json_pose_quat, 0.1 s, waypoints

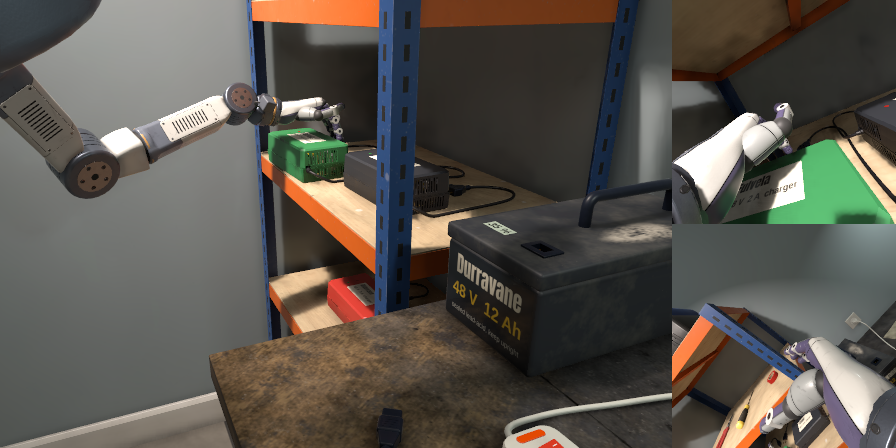R 472 63 819, 37 93 0, 93 -37 3, 96, tips 15 -12 123, 21 106 124, 4 106 125, -13 107 122, -28 104 102. L 615 625 414, 63 4 -78, -71 -37 -59, 0, tips 55 -91 68, 21 -56 125, 4 -56 125, -13 -59 122, -27 -68 109. Base. Camera 476 -560 679, 11 93 -36, 99 -12 -1
{"right": {"position": [0.472, 0.063, 0.819], "rotation": [0.389, -0.578, -0.406, -0.591], "gripper": 0.096, "thumb": [0.015, -0.012, 0.123], "index": [0.021, 0.106, 0.124], "middle": [0.004, 0.106, 0.125], "ring": [-0.013, 0.107, 0.122], "little": [-0.028, 0.104, 0.102]}, "left": {"position": [0.615, 0.625, 0.414], "rotation": [0.200, -0.785, 0.522, -0.266], "gripper": 0.000, "thumb": [0.055, -0.091, 0.068], "index": [0.021, -0.056, 0.125], "middle": [0.004, -0.056, 0.125], "ring": [-0.013, -0.059, 0.122], "little": [-0.027, -0.068, 0.109]}, "base": [0.000, 0.000, 0.000]}

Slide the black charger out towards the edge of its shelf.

{"left": {"position": [0.630, 0.612, 0.447], "rotation": [0.197, -0.783, 0.525, -0.269], "thumb": [0.054, -0.090, 0.069], "index": [0.021, -0.056, 0.126], "little": [-0.028, -0.068, 0.109]}}
